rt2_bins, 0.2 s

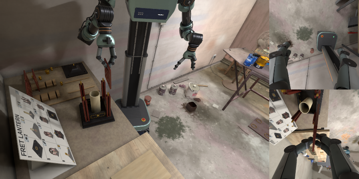R 473 -305 1229, 42 2 -91, -30 95 -11, 0, tips 0 -9 144, 12 5 146, -12 8 147. L 268 290 1055, 0 0 -100, 0 -100 0, 126, tips 0 75 145, 12 -74 147, -12 -74 147. Base. Camera 1138 -342 1669, -71 22 -67, 19 98 11

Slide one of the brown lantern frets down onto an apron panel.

0 129 128 128 128 128 128 255 128 128 128 128 128 128 128 128 128 128 128 128 128 128 128 0 128 128 128 128 128 128 128 128 128 125 137 120
